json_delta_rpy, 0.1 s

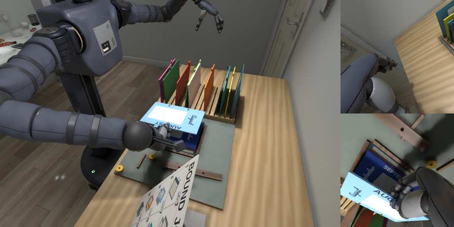R 476 -274 104, 2 99 -16, -4 -16 -99, 0, tips 16 40 123, 26 53 125, 6 54 125, -10 40 59, -19 35 60. L 514 325 249, 0 0 -100, -100 0 0, 96, tips 15 12 123, 21 -106 124, 4 -106 125, -12 -107 122, -28 -104 102. Base. Camera 634 -723 578, -23 72 -65, 96 29 -2

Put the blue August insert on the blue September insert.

{}
